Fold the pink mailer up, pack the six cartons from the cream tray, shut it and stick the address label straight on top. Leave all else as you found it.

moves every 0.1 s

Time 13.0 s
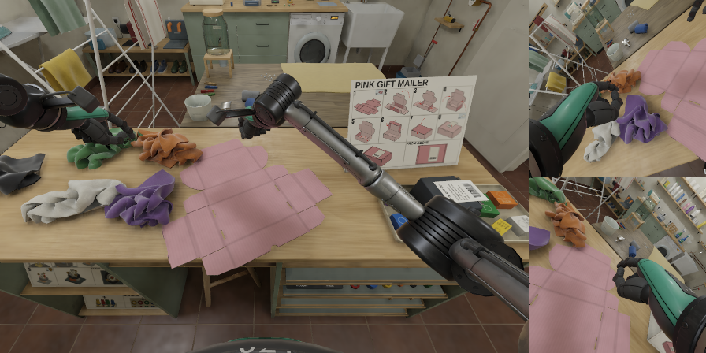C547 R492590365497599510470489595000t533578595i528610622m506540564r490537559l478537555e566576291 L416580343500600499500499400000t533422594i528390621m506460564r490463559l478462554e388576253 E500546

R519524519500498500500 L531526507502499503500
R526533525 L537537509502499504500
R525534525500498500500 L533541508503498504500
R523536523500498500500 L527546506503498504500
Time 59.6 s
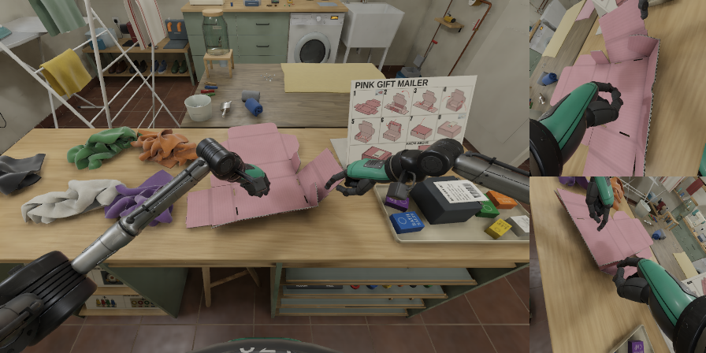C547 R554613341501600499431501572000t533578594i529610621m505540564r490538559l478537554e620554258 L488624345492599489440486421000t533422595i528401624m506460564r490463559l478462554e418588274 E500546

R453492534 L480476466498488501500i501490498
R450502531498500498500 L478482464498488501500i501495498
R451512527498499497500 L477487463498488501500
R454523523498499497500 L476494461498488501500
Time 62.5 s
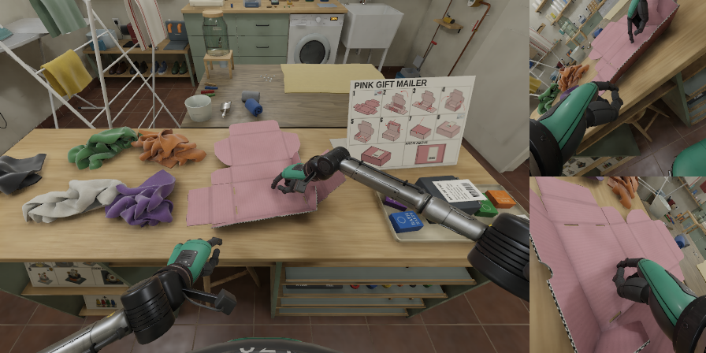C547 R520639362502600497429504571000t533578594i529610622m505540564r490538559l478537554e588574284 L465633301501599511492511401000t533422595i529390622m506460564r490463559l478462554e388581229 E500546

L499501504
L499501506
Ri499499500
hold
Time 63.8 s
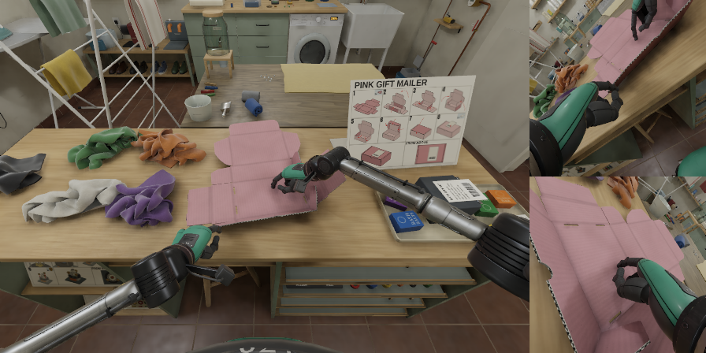C547 R520639362502600497429504571000t533578594i529611621m505540564r490538559l478537554e588574284 L463635312500600507492507401000t533422595i529391622m506460564r490463559l478462554e390583234 E500546

L496485522487500501500e506504528
Ri498496502 L498484519484500501500e509505531
L496486521483501502500i500499499
L494488524484504502500
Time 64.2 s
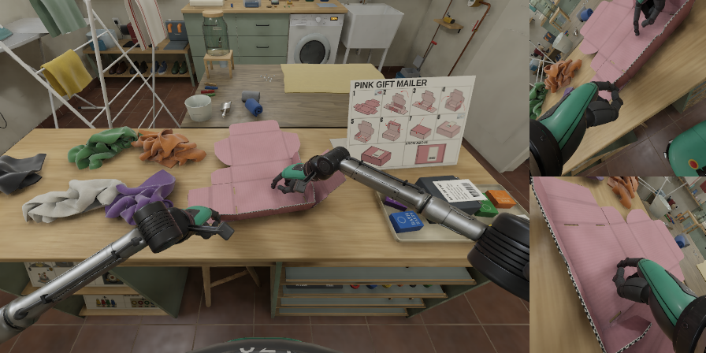C547 R520639362502600497429504571000t533578594i529610621m505540564r490538559l478537554e588574284 L461629319498599486491486401000t533422595i529392622m506460564r490463559l478462554e393585246 E500546

Ri499495502 L493491532489509501500i500498499
L495493540494514500500
L502495543498517500500
L512496540499519500500
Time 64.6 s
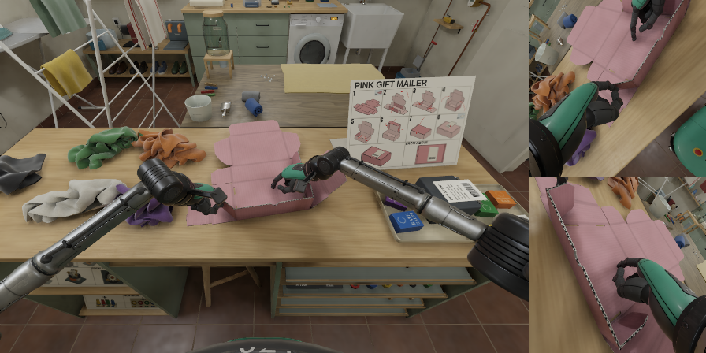C547 R520639362502600497429504571000t533578594i529610621m505540564r490538559l478537554e589574284 L461626332494598479473478406000t533422595i529391621m506460564r490463559l478462554e397584258 E500546

L523497531497519501500i500498499
L530496523494518503500
L533498512493517504500
L533500501493517504500i500499500
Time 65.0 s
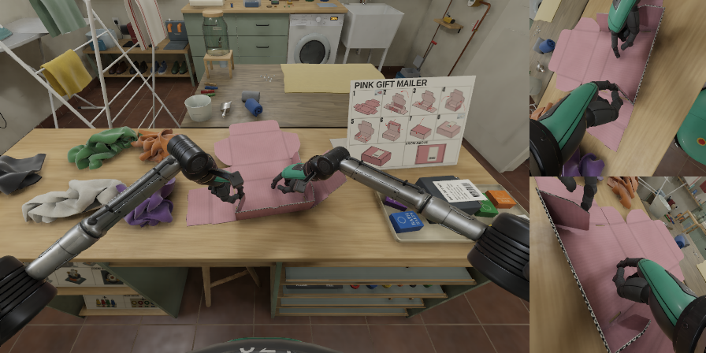C547 R520639362502600497429504571000t533578594i529610622m505540564r490538559l478537554e588574284 L472624339484595474452469418000t533422595i528390621m506460564r490463559l478462554e408584272 E500546

R502516498 L528504490494516504500
Ri498496501 L521507482496516503500
L504506490500507500500i501499500
L484501506503495498500
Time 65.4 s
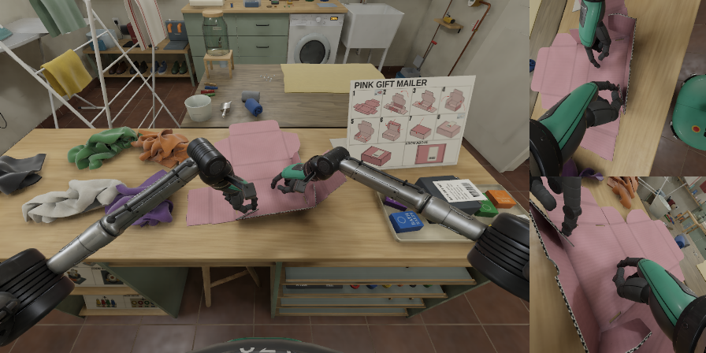C547 R520639362502600497429504571000t533578594i529610621m505540564r490538559l478537554e588574284 L477626334478594474441466427000t533422595i528389621m506460564r490463559l478462554e412585275 E500546

L471498515505485497500
Ri498495502 L469498513506483496500i501501500
Ri498494502 L473501506506483496500i500501500
L476502501506483497500i500501500
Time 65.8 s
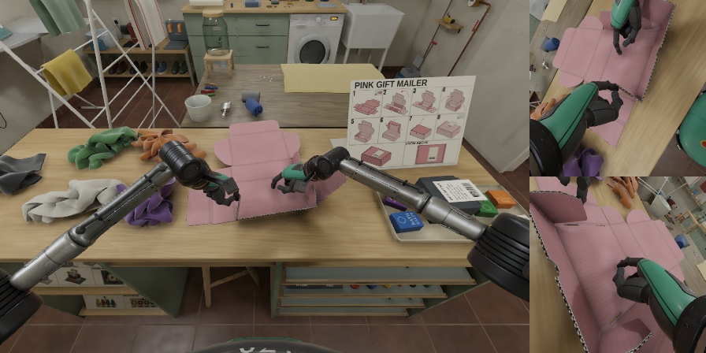C547 R520639362502600497429504571000t533578594i528610621m505540564r490538559l478537554e588574284 L467625337488597478458475413000t533422595i529390621m506460564r490463559l478462554e405585269 E500546

L480504496505483497500
Ri499494503 L482506492505483497500
Ri499493503 L488505493504488497500
Ri499494503 L494503497
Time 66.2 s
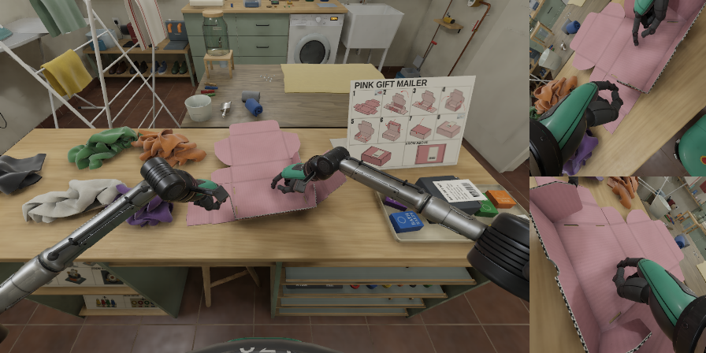C547 R520639362502600497429504571000t533578594i529610621m505540564r490538559l478537554e588574284 L461626334496599484475483405000t533422595i529390621m506460564r490463559l478462554e398585259 E500546

Ri499495502 L499501502500499500500
hold
hold
hold
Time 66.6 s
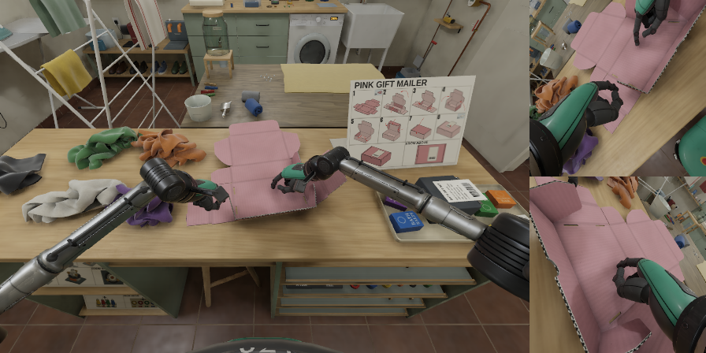C547 R520639362502600497429504571000t533578594i529610622m505540564r490538559l478537554e588574284 L461626334495599483475483405000t533422595i529390621m506460564r490463559l478462554e398585259 E500546

L489500512500493500500
L480499523500485499500
L475500534500481499500
L478502540500481499500
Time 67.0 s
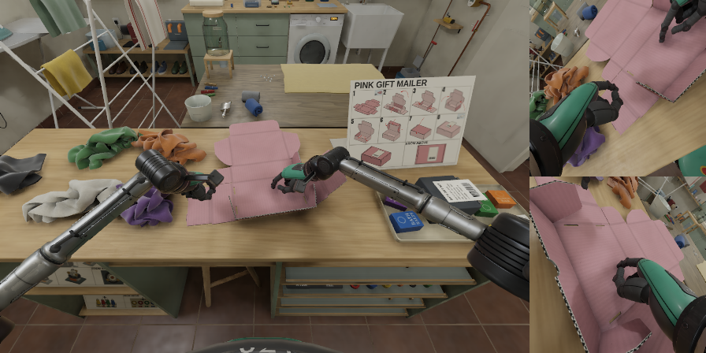C547 R520639362502600497429504571000t533578594i529610621m505540564r490538559l478537554e588574284 L454626343500599483494483402000t533422595i529390621m506460564r490463559l478462554e399585261 E500546

L482504545500482499500
L486507547500481499500
L490511546501481499500
L494516542501481500500
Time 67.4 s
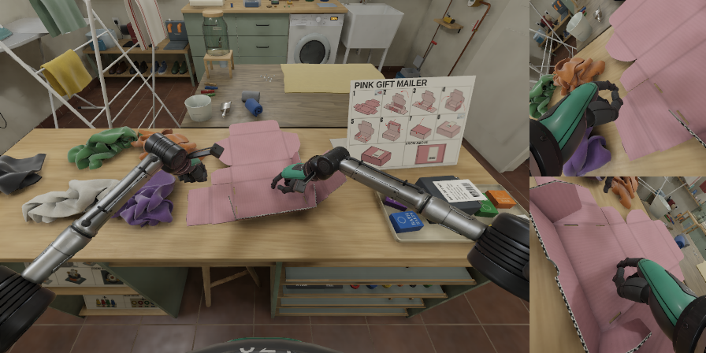C547 R520639362502600497429504571000t533578594i529610621m505540564r490538559l478537554e588574284 L449628360506599484519483403000t533422595i529390621m506460564r490463559l478462554e407586269 E500546

L498522533501481500500
L502526523501483500500
L503519513501489500500
L502509506501495500500
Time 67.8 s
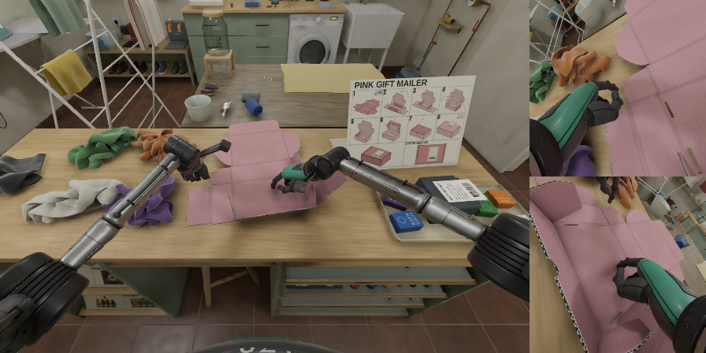C547 R520639362502600497429504571000t533578594i529610621m505540564r490538559l478537554e588574284 L449636367509599486537484409000t533422595i529390621m506460564r490463559l478462554e416588275 E500546

hold
hold
hold
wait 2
L500503503
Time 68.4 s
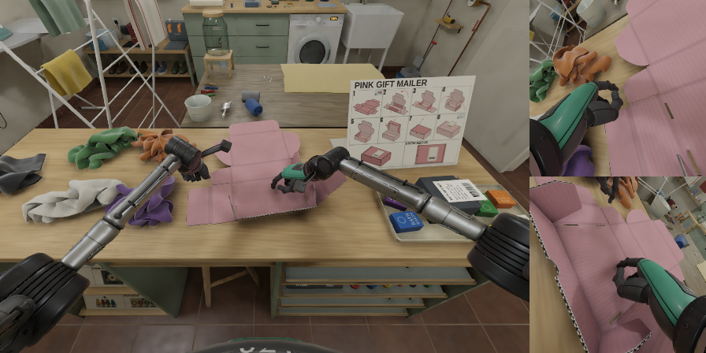C547 R520639362502600497429504571000t533578594i529610621m505540564r490538559l478537554e588574284 L450636367509599487538485409000t533422595i529390621m506460564r490463559l478462554e417588275 E500546

hold
hold
hold
L501508502500500499500
L503514503501500497500e500501498
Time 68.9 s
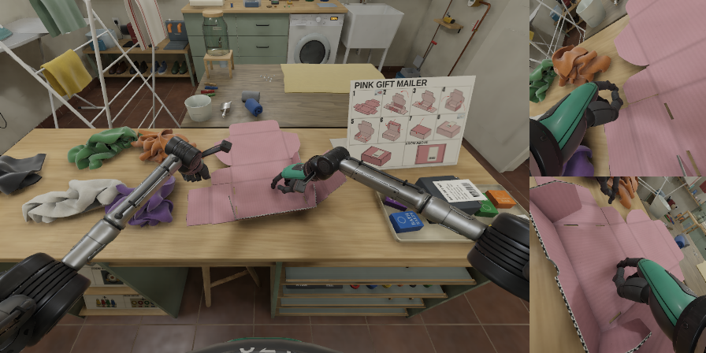C547 R520639362502600497429504571000t533578594i529610621m505540564r490538559l478537554e588574284 L450637368509599487538485409000t533422595i529390621m506460564r490463559l478462554e417588275 E500546

L507513503502499494500e499502496
Ri499495501 L509507504503498490500
L507506502505497486500
L502507501506497482500
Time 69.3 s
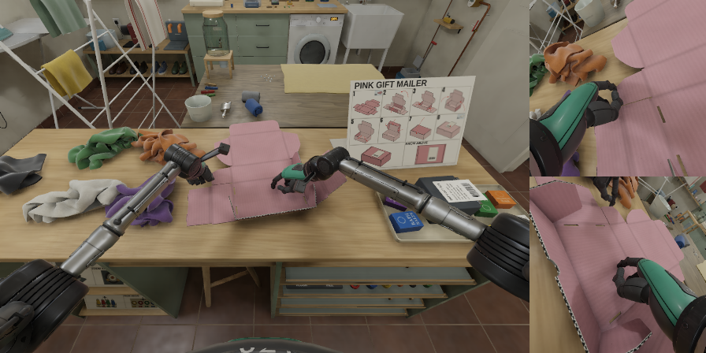C547 R520639362502600497429504571000t533578594i529610621m505540564r490538559l478537554e588574284 L453639368521597493538485409000t533422595i528388620m506460564r490463559l478462554e416590272 E500546

Ri499494502 L499507500507497481500i501503501
L499507500506497480500
L500507501506497480500i501504502
Ri499493503 L500507501506498481500i501504502
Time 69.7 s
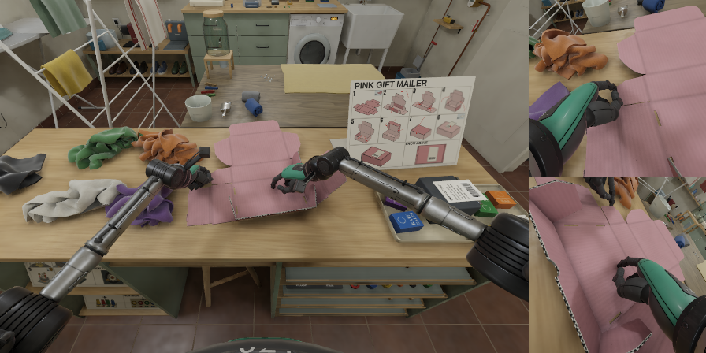C547 R520639362502600497429504571000t533578594i529610621m505540564r490538559l478537554e588574284 L454640368546589505538485409000t533422595i529388620m506460564r490463559l478462554e413593264 E500546

L500503500504499487500i501504502
L500498500i501505502
Ri499494503 L502494501
L503493501i500503501
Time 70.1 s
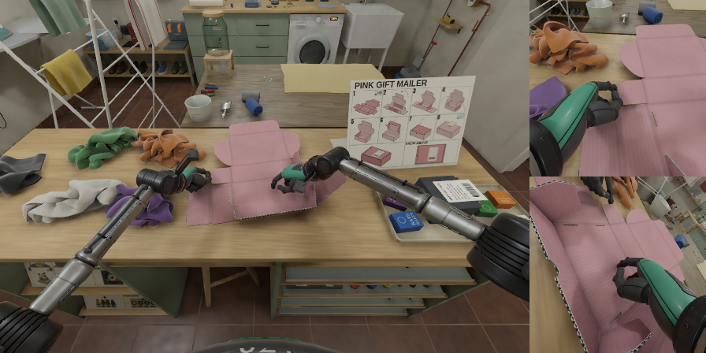C547 R520639362502600497429504571000t533578594i529609621m505540564r490538559l478537554e588574284 L454639368555583509538485409000t533422595i529391622m506460564r490463559l478462554e411594260 E500546

L504493501i500502500
Ri499495502 L504493500i500501500
L506491500
L508489501i501500500
